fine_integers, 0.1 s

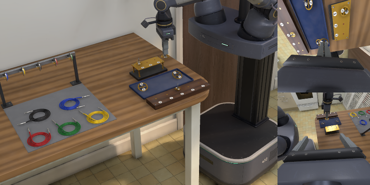R 368 -291 309, 27 77 -58, 95 -29 5, 110. L 500 -4 131, -1 0 -100, -44 -90 0, 2. Camera 1600 1225 946, -52 -68 -53, -77 63 -6
36850,-29111,30893,-19217,-14583,-10366,11000,50024,-407,13091,-30595,7093,114,156

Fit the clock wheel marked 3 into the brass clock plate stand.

36837,-29122,30899,-19211,-14592,-10376,11000,51276,-5425,13317,-30249,8420,131,0
